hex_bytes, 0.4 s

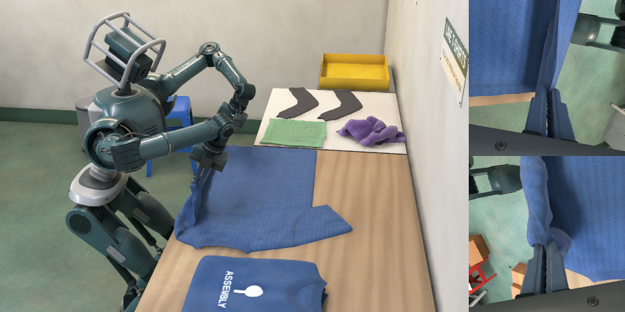R -133 893 1581, -38 92 8, 91 39 -16, 3. L -74 964 2074, -47 88 8, -86 -48 16, 4. Base. Camera 1836, -1 46 89, 100 2 0

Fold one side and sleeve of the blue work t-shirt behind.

7F4A3F82C8AE806802FE97FD7367D671D80A803FFF800800800
